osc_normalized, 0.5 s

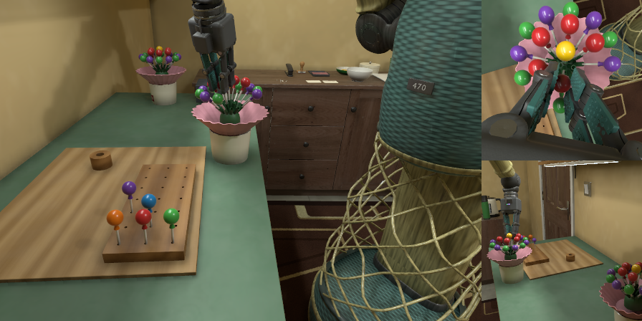R 590 -245 215, -28 -23 -93, -51 86 -6, 19. Camera 917 392 380, -46 -76 -46, -86 51 2

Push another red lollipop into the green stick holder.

[0.000, 0.000, 0.000, 0.000, 0.000, 0.000, 0.47]
